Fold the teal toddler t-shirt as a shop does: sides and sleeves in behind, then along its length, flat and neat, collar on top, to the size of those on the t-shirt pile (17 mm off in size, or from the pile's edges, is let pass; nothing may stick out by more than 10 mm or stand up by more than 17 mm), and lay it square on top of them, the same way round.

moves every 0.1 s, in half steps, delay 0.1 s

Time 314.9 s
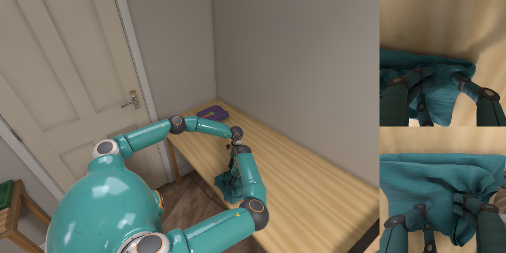C536 R535716414493599512416500446034t500473645i512524646m488524646e530653334 L542718436507599488584500554033t500525646i512476647m488475647e466637443

R484504491m500502501 Lt500502500
R482504489
R482504489t500502500 Lt500503500i500496500m500501500
R482504489i500505501
R482504489t500504499 Lt500505501
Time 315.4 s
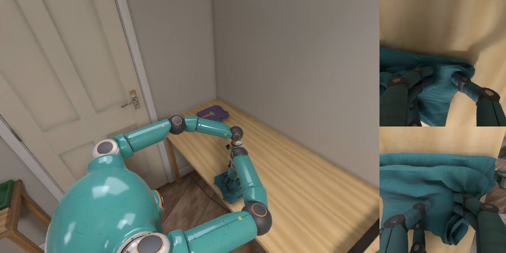C536 R530716412493599512416501446037t500471646i512524646m488525647e531653331 L542718436507599488584500554032t500524645i512475646m488474647e466637443

R481506487t500505499 Lm500502500
R481506487t500507498 Lt500506501i500497501
Rt500505499i500502501m500499500 Lt500506501
R495506495498500502500t500507498i500498500m500497499 Lt500506501m500503500
Rt500510497i500495499m500494498 Li500498501
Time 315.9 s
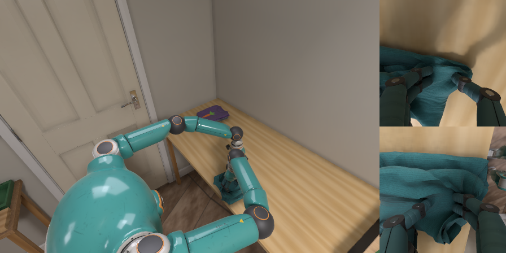C536 R527716410493599512416501446037t500470646i512525646m488524647e532654329 L542718436507599488585500553033t500525645i512474646m488473647e466637443

Rt500512497i500495499m500494499 Lt500507502m500504500
R500504498t500511497m500496499
Rt500509498
Rt500508498m500501500 Lt500507502m500504499
Rt500506499i500501501m500502501
Rt500505499i500502501m500503501
Rt500504499 Li500498501
Lt500507501
Ri500502501m500502501
Lt500508501i500498501
